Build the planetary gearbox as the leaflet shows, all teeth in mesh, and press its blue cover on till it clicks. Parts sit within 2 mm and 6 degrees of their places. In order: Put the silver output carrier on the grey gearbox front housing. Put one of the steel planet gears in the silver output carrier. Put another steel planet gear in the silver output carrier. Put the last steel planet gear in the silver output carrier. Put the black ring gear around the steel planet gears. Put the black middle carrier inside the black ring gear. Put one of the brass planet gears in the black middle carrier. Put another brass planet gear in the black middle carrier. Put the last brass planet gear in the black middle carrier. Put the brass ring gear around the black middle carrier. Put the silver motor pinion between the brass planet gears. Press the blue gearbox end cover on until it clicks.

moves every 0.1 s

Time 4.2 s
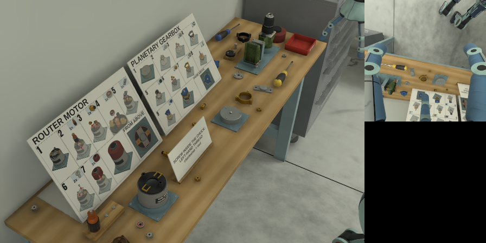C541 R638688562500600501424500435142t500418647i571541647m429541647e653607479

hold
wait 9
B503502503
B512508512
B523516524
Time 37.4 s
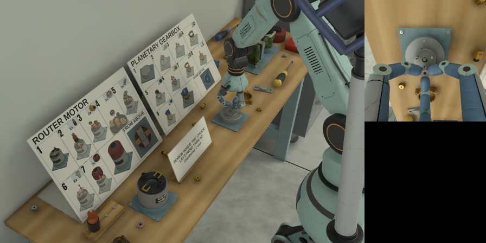C541 R548759567500600497454502589014t500484633i513507633m487507633e576631519

R500506500
R500506499
R500504500
R500502500
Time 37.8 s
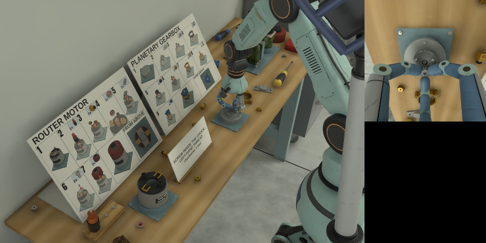C541 R548761567500600497454502589014t500484633i513507633m487507633e575632520

hold
hold
Rt500504498i495496497m505497497
Rt500501499i498499499m502499499
R500499500t500499500i501501500m499501500
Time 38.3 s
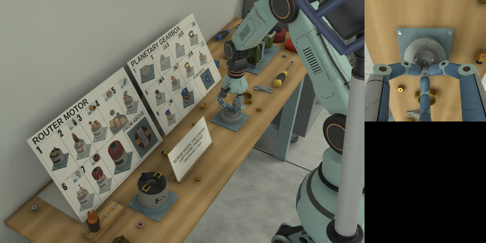C541 R548761567500600497454502589014t500484633i513507633m487507633e575632520

R500498500t500497500i503502500m497502500
R500496500t500494500i505503500m495503500
R500494500t500495500i505503500m495503500
R500490500
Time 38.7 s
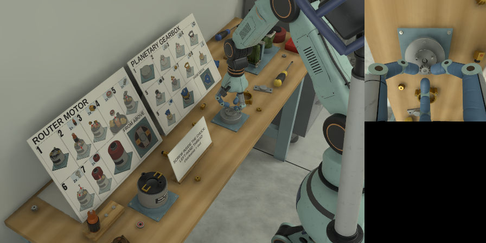C541 R548759567500600497454502589025t500479633i518510633m482510633e576631519

R500485500
R500474500501500500500
R500464500
R500461500501500500500
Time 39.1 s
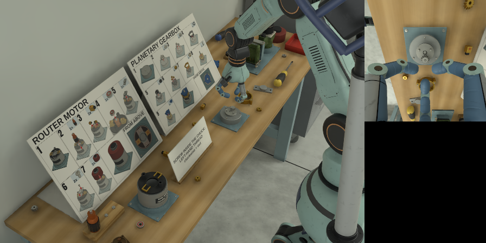C541 R548746567499600499454501589027t500478633i519511633m481511633e579626514

R500462500
R500471500
R500480500
R500491500500500499500
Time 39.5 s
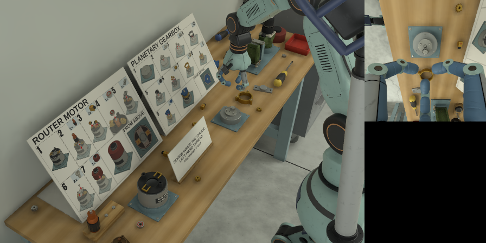C541 R548735567500600499454500589027t500478633i519511633m481511633e583620508

hold
hold
hold
B500501500
B501503500
